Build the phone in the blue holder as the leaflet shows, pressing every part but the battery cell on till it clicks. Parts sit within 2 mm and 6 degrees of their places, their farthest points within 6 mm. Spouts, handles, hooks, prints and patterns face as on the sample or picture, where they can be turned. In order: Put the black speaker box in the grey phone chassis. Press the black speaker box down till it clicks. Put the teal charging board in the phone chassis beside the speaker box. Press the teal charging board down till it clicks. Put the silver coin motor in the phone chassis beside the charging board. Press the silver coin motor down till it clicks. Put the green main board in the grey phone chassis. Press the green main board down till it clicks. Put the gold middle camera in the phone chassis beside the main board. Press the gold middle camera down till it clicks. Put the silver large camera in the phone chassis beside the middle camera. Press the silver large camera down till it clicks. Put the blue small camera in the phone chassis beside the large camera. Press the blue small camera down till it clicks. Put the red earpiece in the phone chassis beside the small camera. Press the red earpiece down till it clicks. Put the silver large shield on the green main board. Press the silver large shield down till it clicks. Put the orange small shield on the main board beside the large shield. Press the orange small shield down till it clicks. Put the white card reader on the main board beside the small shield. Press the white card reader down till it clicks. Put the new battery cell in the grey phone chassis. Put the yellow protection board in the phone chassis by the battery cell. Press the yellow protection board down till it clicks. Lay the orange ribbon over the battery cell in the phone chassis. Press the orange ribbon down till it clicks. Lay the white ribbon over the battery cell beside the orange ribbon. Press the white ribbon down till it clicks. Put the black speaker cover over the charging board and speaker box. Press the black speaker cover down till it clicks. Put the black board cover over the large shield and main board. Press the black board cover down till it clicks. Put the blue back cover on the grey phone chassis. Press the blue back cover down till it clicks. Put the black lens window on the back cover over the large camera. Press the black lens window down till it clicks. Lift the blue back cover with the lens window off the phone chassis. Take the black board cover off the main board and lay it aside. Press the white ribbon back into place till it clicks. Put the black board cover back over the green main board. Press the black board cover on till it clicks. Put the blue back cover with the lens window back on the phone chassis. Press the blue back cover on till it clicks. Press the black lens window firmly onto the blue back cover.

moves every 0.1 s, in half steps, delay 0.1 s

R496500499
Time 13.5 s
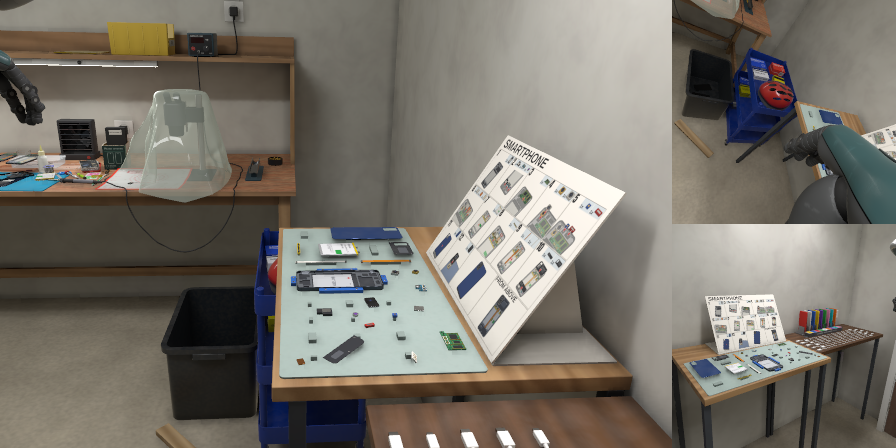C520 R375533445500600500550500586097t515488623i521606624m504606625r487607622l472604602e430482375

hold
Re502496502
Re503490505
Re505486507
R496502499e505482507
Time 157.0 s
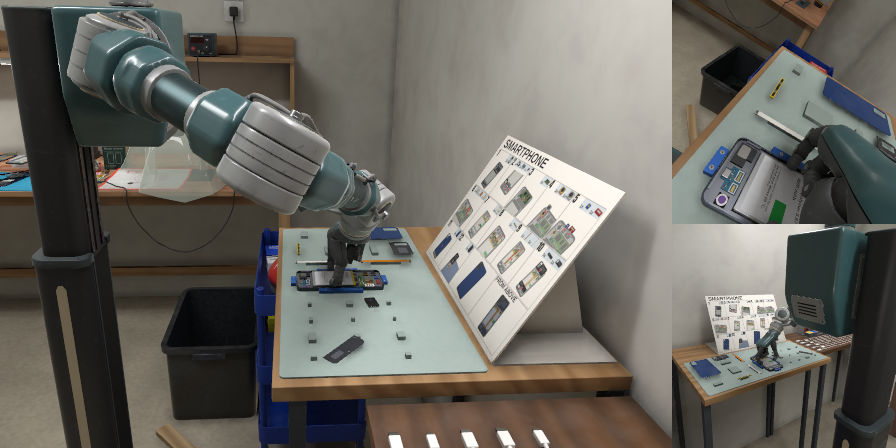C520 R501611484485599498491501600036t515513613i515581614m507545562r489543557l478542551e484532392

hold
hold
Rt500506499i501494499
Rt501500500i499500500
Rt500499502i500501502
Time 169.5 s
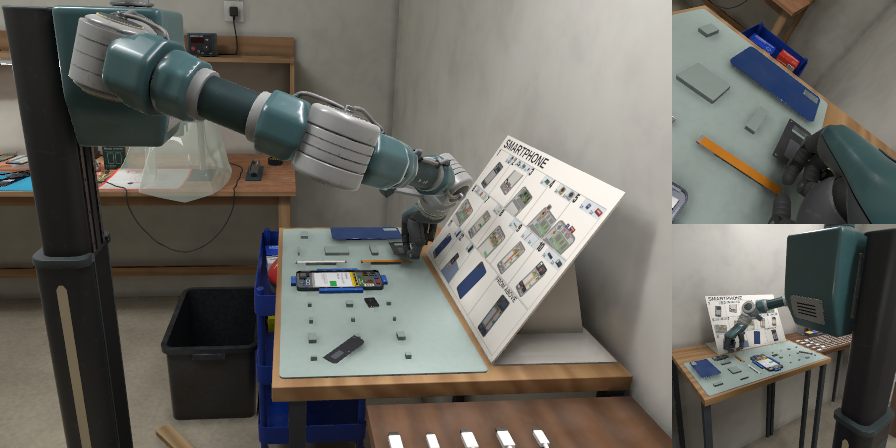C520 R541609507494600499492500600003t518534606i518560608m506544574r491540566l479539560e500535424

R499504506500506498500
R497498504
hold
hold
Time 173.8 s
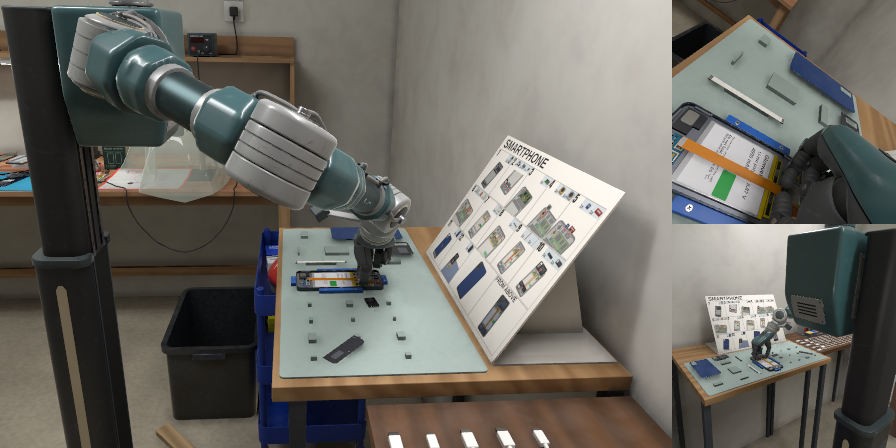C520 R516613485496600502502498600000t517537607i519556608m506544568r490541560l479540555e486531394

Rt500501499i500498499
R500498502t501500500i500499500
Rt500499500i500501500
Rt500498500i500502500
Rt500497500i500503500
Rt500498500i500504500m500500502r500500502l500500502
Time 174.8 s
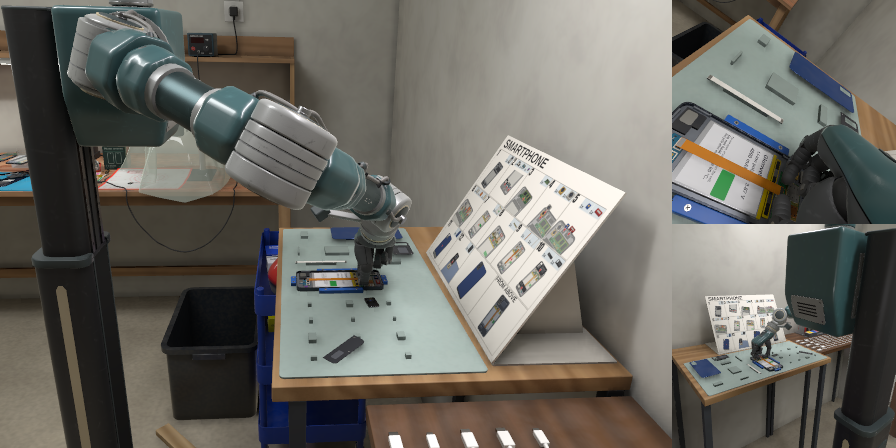C520 R516613485497600502502498600003t517534606i519560608m506543571r491540563l479540556e486531394

hold
Rm500500501r500500502l500500501
hold
R498496502t500497500i499503500l501499502
R498482502498500500500t500491501i499508500e502488498
R494470501t499487500i498513499l500499501e501480494
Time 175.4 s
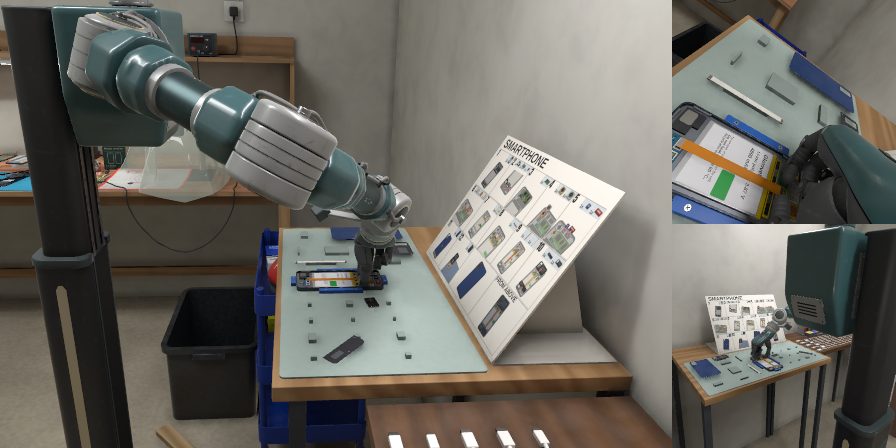C520 R516613485496600502502498600005t517533606i518561608m506543574r491540566l479540559e486531394

R483470491495500503500t498484503i498516502e498476489
R467482480491500506500t497485507i498515507
R453492469484500511500t497490506i498510507
R446498464481500513500t498494504
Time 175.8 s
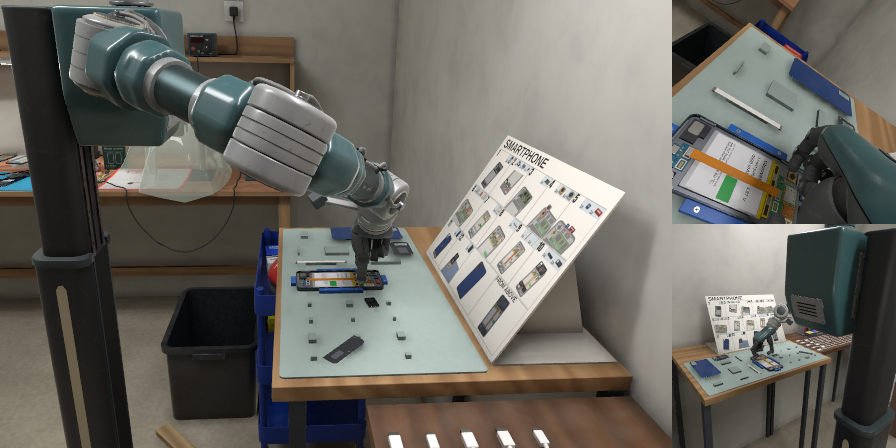C520 R513608483494600498502502600031t516516610i516579611m506543574r491540566l478539560e485527392

R449500466481500513500
R462498475486500510500t501499500
R480500488t501500500
hold
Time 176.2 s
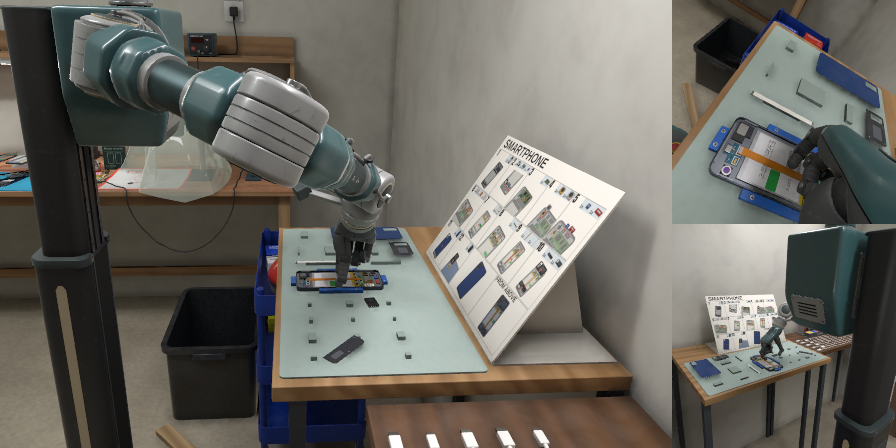C520 R503608475487598487501513599039t514510614i515583615m506543574r491540566l478539560e483524390

R498500502
hold
hold
R497504504
R497508504500502500500
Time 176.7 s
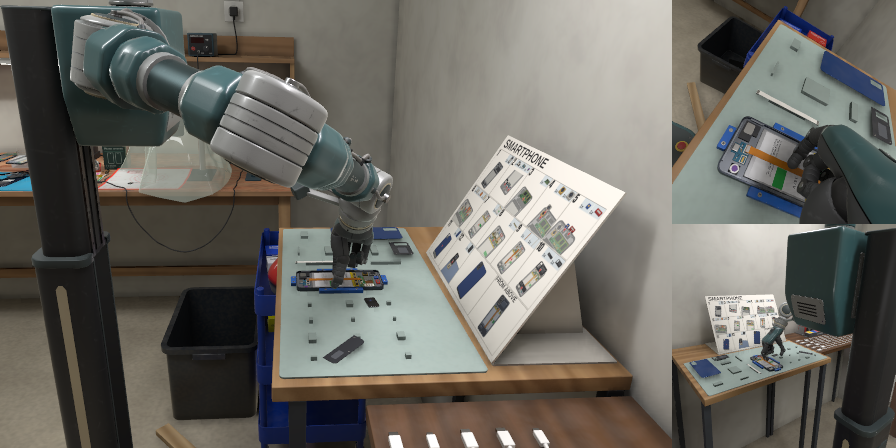C520 R502608475486598486501514599039t515510614i515583615m506543574r491540566l478539560e483524389

R496516501498502500500
R498520502
R498524502496500499500
R496528499492500501500e512504514
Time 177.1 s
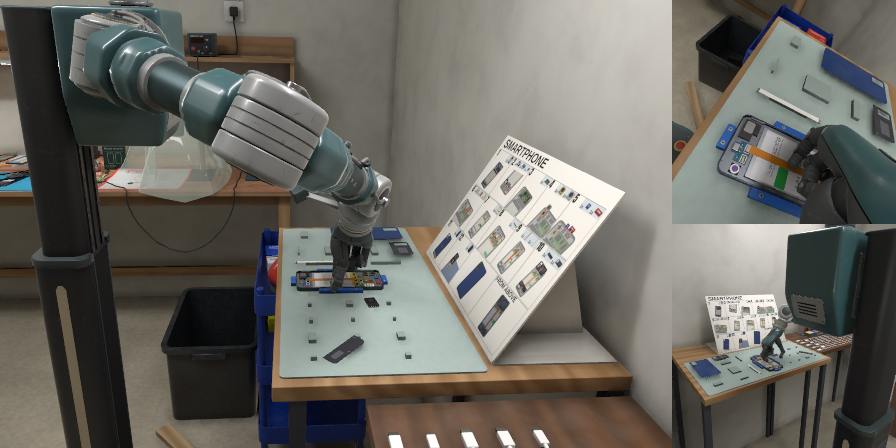C520 R502610475486598486502514599038t515510614i515582614m506543574r491540566l478539560e484525390

hold
R497522493i499505504
Ri499507505
Ri498508505
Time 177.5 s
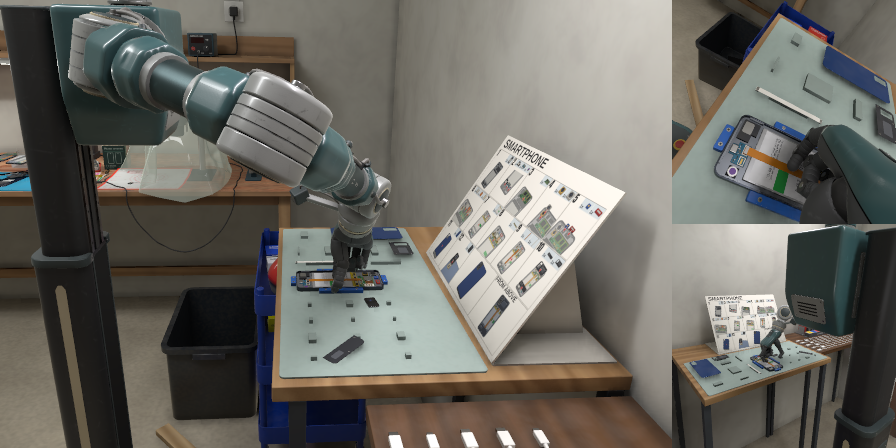C520 R503611476486598485502515599036t515510614i516578611m506543574r491540566l478539560e485525391

Ri498509506
R496508491t501506493i500498497
R496486491t502512493i501492496
R497474504496500499500t502512494i501490495
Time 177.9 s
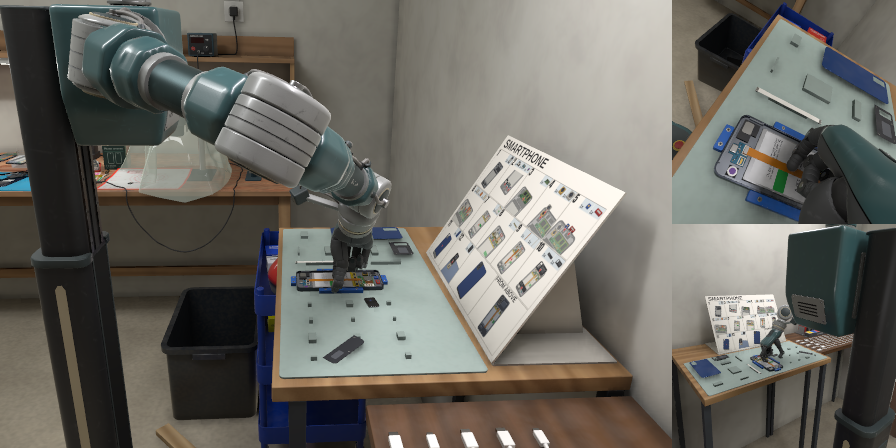C520 R503610476486598485502515599036t515512613i516580613m506543574r491540566l478539560e485525391

R501470527501498496500t501510498i501492498
R504484554507498495500t501509499i501491499
R513494584513498494500i501495500e534510545
R518502603518498491500t501505500i501495500
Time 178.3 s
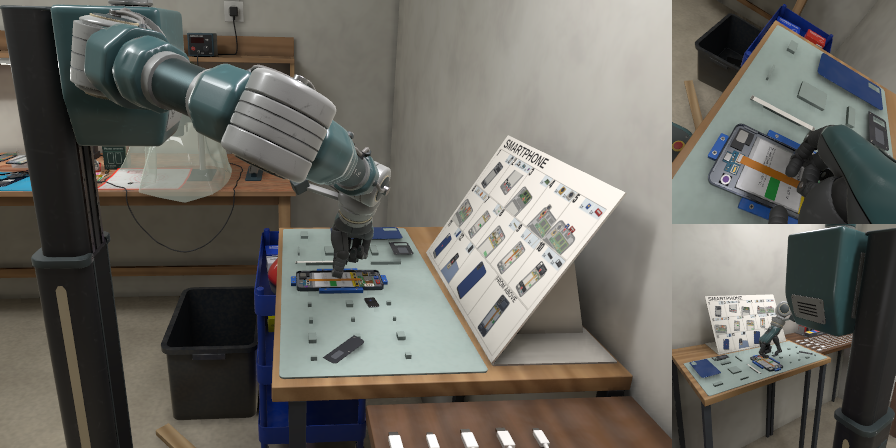C520 R503606480488598486502514599016t517525607i517568608m506543574r491540566l478539560e486524393

R519504609518498489500t500505500i500495500
R513512594516498491500t500499499i501494498m500500499r499500499l501500499
R510522569513498494500t500497500i500498500m500500501r499500500l501500500
R505524540t500501500i500499500m500500501
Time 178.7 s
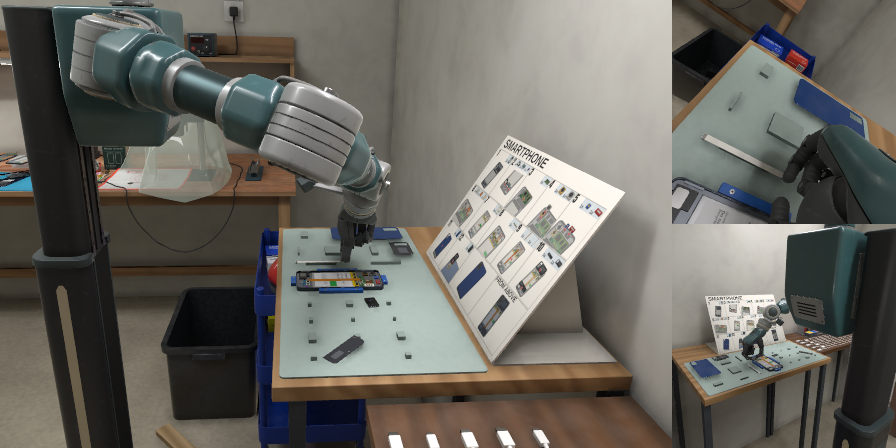C520 R507608501493600497500503600006t517531606i518561608m506543574r490540566l479539560e494528405

R501514516505500497500
Rt500504499i500498499
Rt501509496i502491496m500500498r500500498l500500498
Rt500501500i500500501m500501500r501500500l500500499
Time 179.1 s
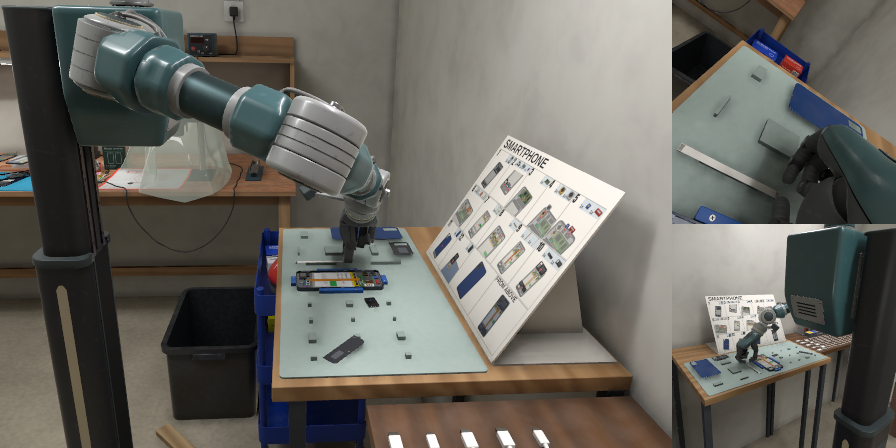C520 R509611506495600501500499600005t517532606i518561608m506543574r490540566l479539560e495532408

Rl500500501
Ri499505502m500500501r500500501l500500501
hold
hold
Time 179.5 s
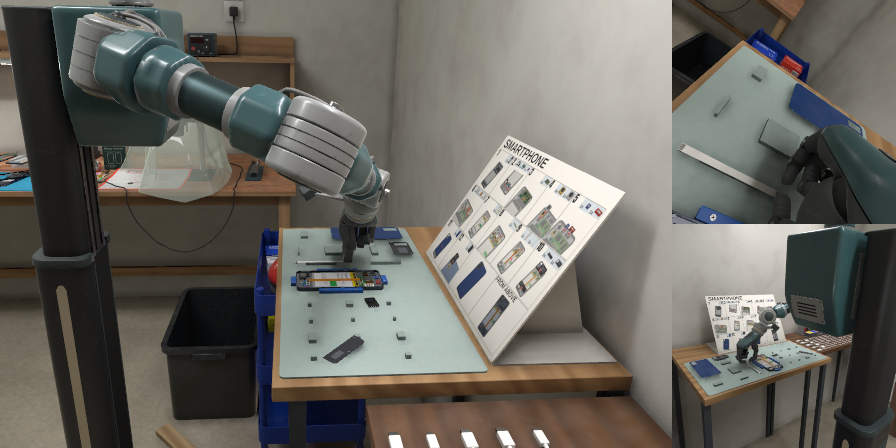C520 R509611506495600501500499600004t517533606i518560608m506544574r490540566l479539560e494532408

R498506502
R498512502
R498514502498500502500
R498510502
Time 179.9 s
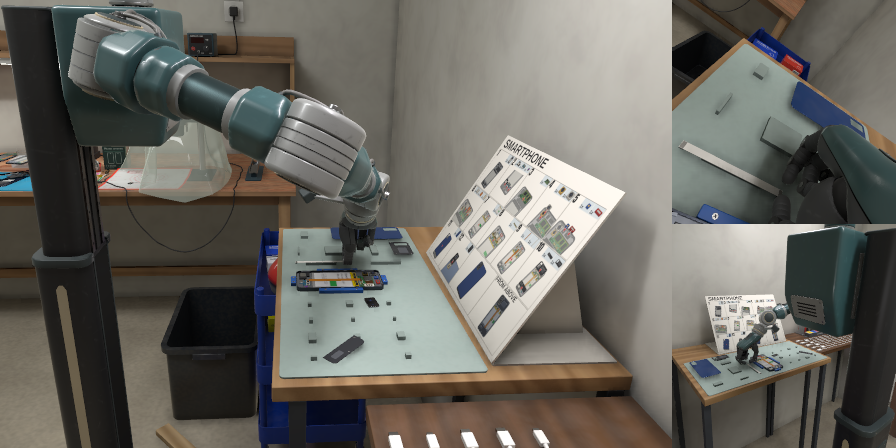C520 R508612506495600501500499600004t517533606i518561608m506543574r490540566l479539560e494533408

R498504502500500500500
hold
hold
hold
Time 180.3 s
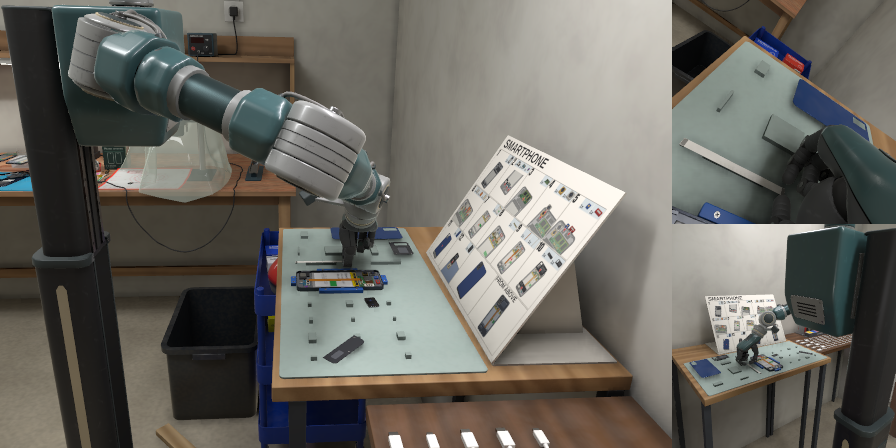C520 R508613505495600501500499600004t517533606i518561608m506543574r490540566l479539560e494533409

Rt500503500i500497500
Rt500505500i500495500
hold
Ri501495500
Ri501495500
Rt500499500i500497500
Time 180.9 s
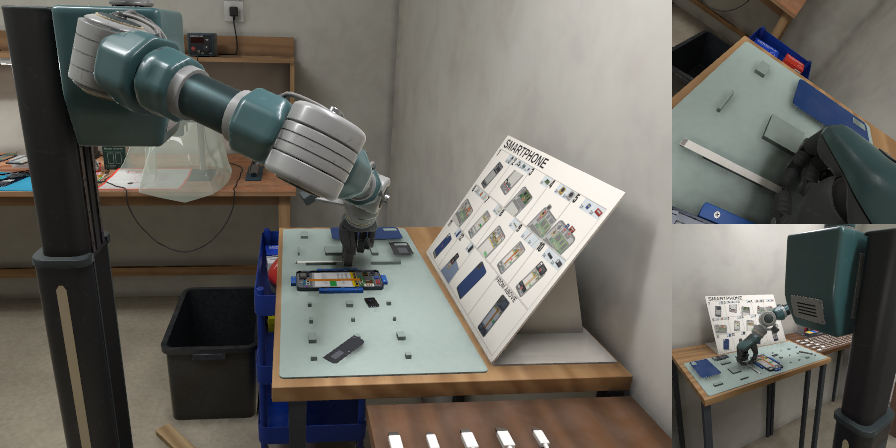C520 R508613506495600501500499600000t518538606i519556608m506543574r490540566l479539560e494533409

Rt500500498i500498498m500500499r500500499l500500499
Rm500500497r500500497l501500497
Rt501504498i501497498
R498494502m500500497r500500497
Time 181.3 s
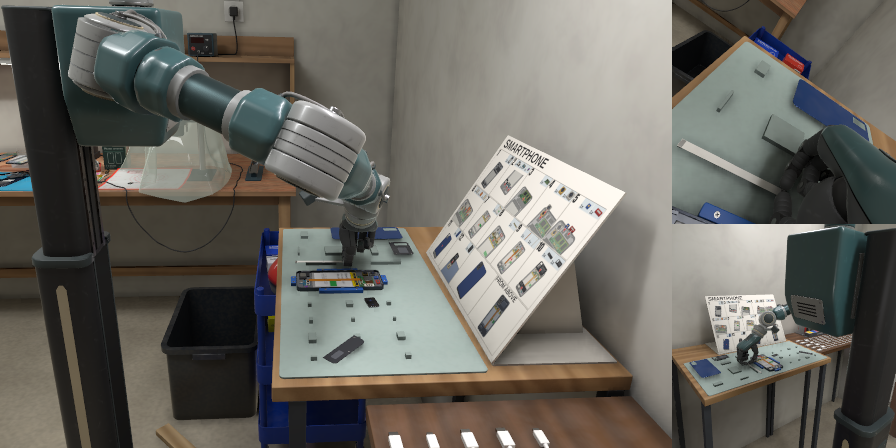C520 R508613506495600501500499600000t517536606i519554608m506543573r490540565l479539559e494533409

R501486494m500500497r500501498l500501498
R512476455t500503499m500500497r500501498e486476463
R525476411r500501498l500501498
R534492384m500501498
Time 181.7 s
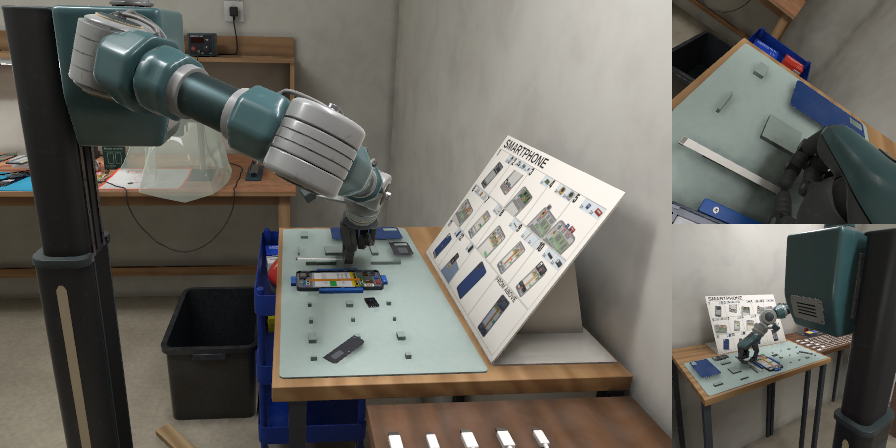C520 R509611503495600501500499600000t518537606i519554608m506543569r490541562l479540556e493531406

R530512390
R519514430
R507506475
hold
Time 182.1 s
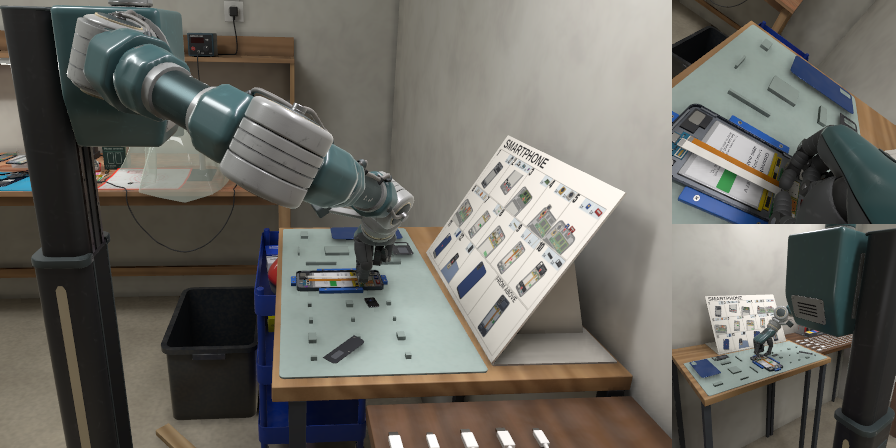C520 R515611481495600502500498600000t518537606i519554608m506544567r490541560l479540555e484530392

hold
hold
R497502504498500498500
R499504508499502496500
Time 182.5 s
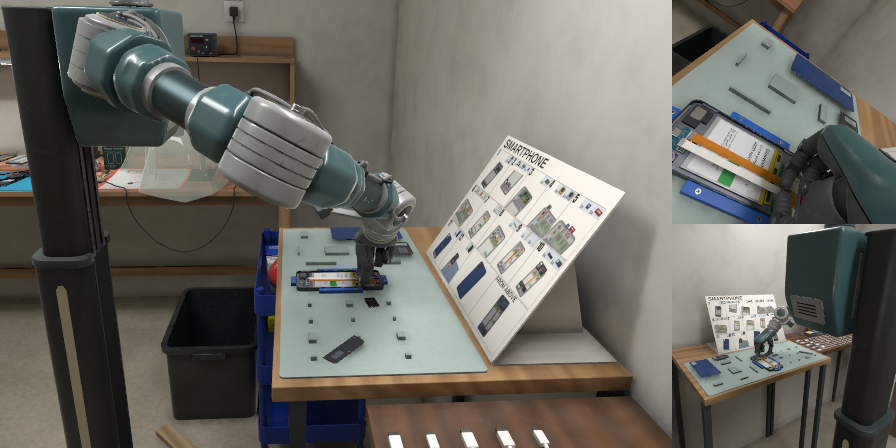C520 R516611481495600501500499600000t518537606i519554608m506544567r490541560l479540554e484531392

R499504508
R499504506
R498504502
R498504502
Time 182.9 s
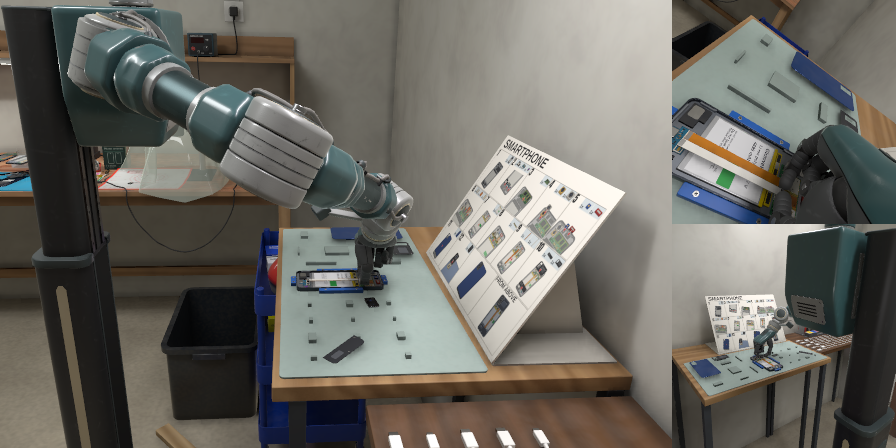C520 R516612482496600501501499600000t518537606i519554608m506544567r490541560l479540554e485531393

R498502502
hold
hold
Rt500502499i500498499
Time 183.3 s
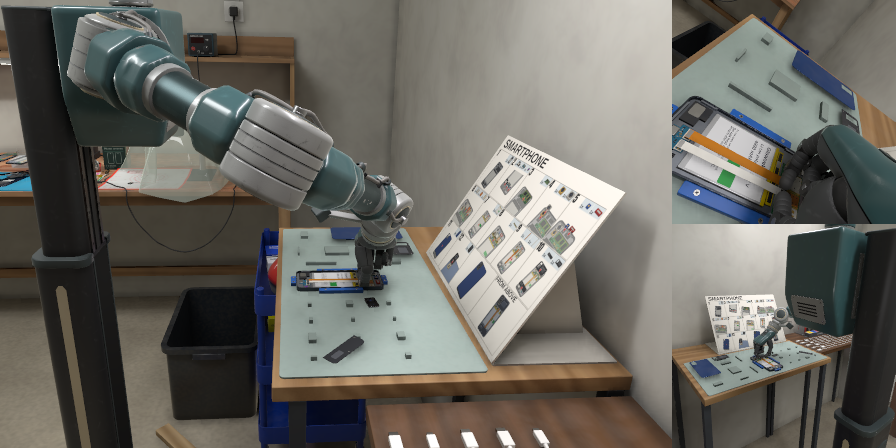C520 R516613482496600501501499600000t518537606i519554608m506544567r490541560l479540554e485531393

Rt500501500i500500501
Rt500499500i500501500
Rt500498500i500502500
Rt500497500i500503500
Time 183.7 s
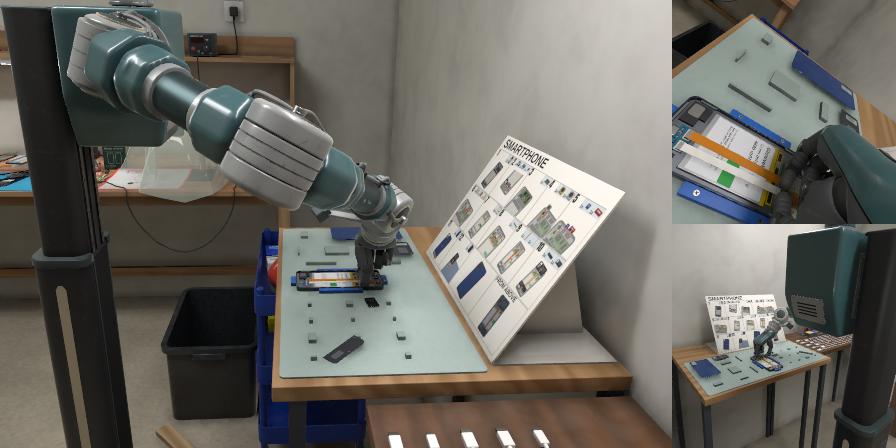C520 R516613482496600501501499600000t518536607i519554608m506544567r490541560l479540554e485531393

Rt500498500i500503500
hold
Ri499502500
Rt500501500i500501500
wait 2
